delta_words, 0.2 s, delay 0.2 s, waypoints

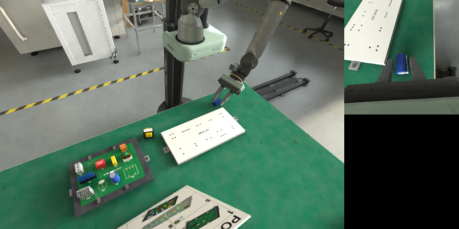R 227 561 567, -59 64 -49, -64 0 77, 34. Camera 578, 1 76 65, 100 -2 0

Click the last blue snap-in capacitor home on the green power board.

R down 4 tipaway 0
